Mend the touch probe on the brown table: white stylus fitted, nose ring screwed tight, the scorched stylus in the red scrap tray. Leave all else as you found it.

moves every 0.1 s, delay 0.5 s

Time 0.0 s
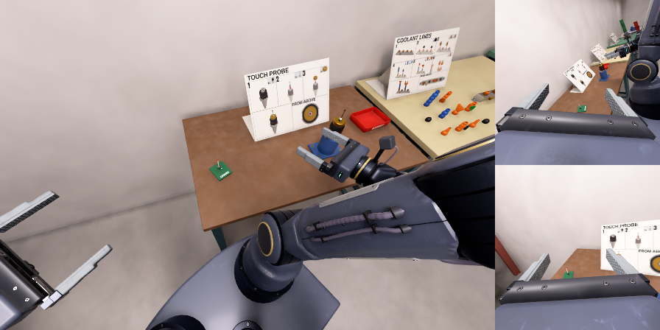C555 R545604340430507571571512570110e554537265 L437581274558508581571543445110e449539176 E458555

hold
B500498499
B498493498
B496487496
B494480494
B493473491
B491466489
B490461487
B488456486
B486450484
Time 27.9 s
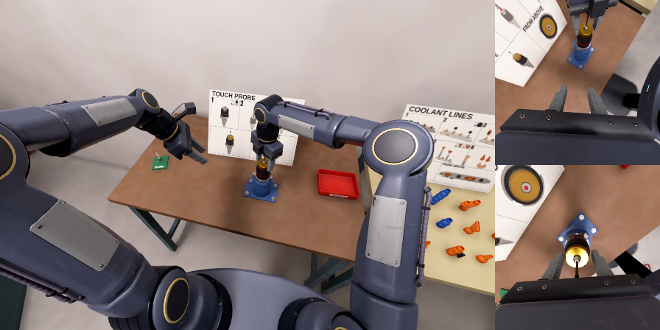C551 R517644364500600500551500414054e568567308 L467623354549586514527500404040e430539275 E510550

R501499499500555500500
R501500499500555500500
R500500499500555500500
R500499499500556500500e490496497
R500499498500557500500
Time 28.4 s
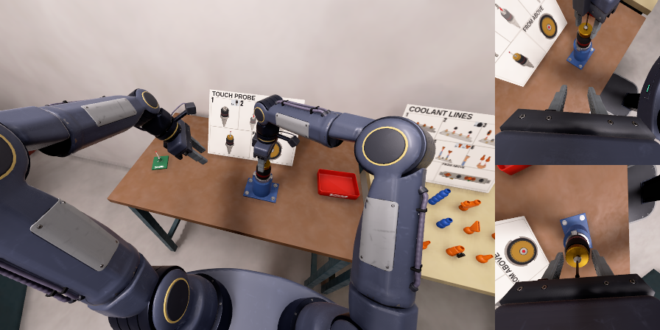C551 R517644364500600500452500413054e562562304 L467623354549586514527500404040e430539275 E510550

R501499498500555500500
R501499499500556500500
R501499499500555500500
R501500499500555500500
R501500499500557500500
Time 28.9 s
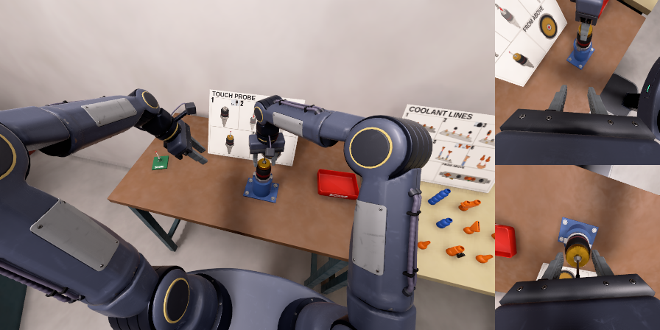C551 R517644364500600500400500497054e556559302 L467623354549586514527500404040e431539275 E510550

R500500499500556500500
R500499499500556500500
R501499499501555500500
R501499499501555500500
R501499498500553500500
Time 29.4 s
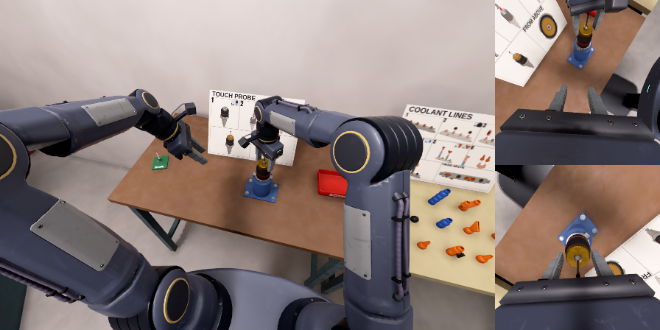C551 R517644364500600500447500585054e549556299 L467623354549586514527500404040e431539275 E510550

R501499498500544500500
R501500499500534500500
R501500499500519500500
hold
hold
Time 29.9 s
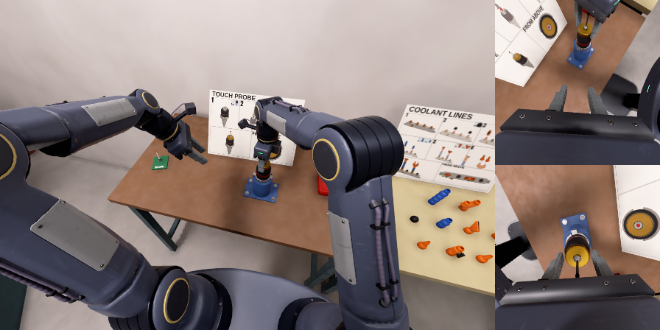C551 R517644364500600500546500589054e540555295 L467623354549586514527500404040e431539275 E510550

R501499499500500500479
hold
hold
hold
hold
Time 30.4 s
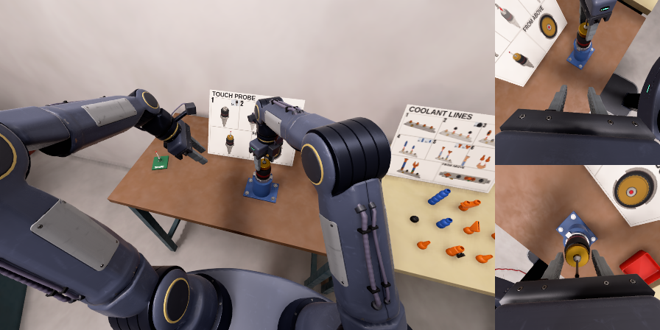C551 R517644364500600500578500563054e536555294 L467623354549586514527500404040e431539275 E510550

R501499499
R501499499500497500500
R501499499500486500500
R501499499501472500500
R501499499500458500500
R501499499500449500500
R501499499500445500500e519501506
